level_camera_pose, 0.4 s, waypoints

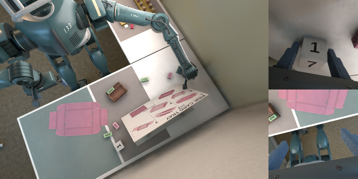R -355 715 187, 0 100 0, -90 0 -44, 110. L 334 1014 387, 14 92 38, -93 -1 37, 58. Base. Camera 1038, 1 97 26, 100 -1 0
R411679297500600500410500456110 L583753347514592538407499537058 B500500500

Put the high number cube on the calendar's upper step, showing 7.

L584754347514592538407499537038
